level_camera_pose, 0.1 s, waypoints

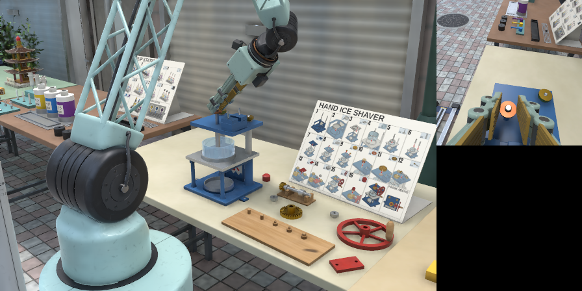R -10 384 1420, -52 71 48, 68 0 73, 29. Base. Camera 686, -1 35 94, 100 3 0
R498596605448571548568500573029 B500500500

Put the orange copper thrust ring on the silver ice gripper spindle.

R498601605448571549569500573024 B499500500
